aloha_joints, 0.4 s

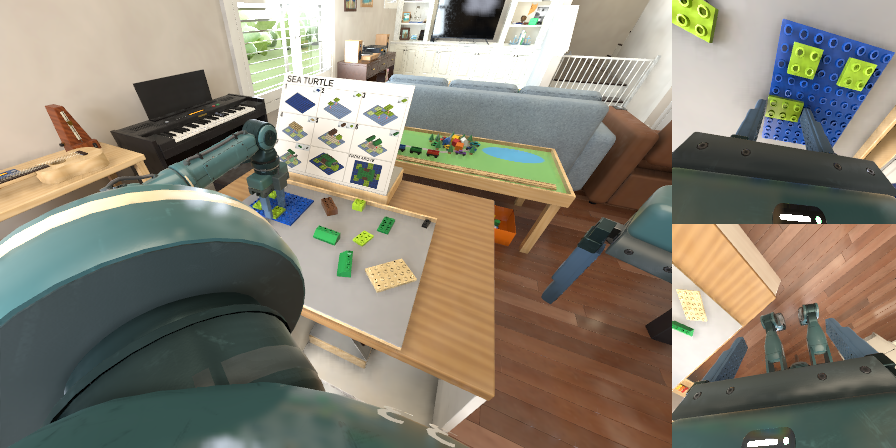R joints 104 17 -77 105 -72 103 -88, 352 -8 248, 0 0 -100, 0 -100 0, 110. L joints -28 70 39 85 72 -97 99, 301 629 37, 1 -1 -100, 90 44 1, 49. Torso joints 328. Base. Head 52 40. Camera 81 67 465, 47 60 -64, 79 -61 0
[-0.492, 1.221, 0.684, 1.487, 1.262, -1.691, 1.723, 0.45, 1.821, 0.293, -1.336, 1.828, -1.254, 1.797, -1.541, 1.00, 0.328, 0.000, 0.000, 0.000, 0.910, 0.700]

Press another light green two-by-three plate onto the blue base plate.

[-0.502, 1.211, 0.716, 1.498, 1.255, -1.713, 1.714, 0.51, 1.820, 0.293, -1.337, 1.829, -1.255, 1.796, -1.540, 1.00, 0.328, 0.000, 0.000, 0.000, 0.909, 0.699]
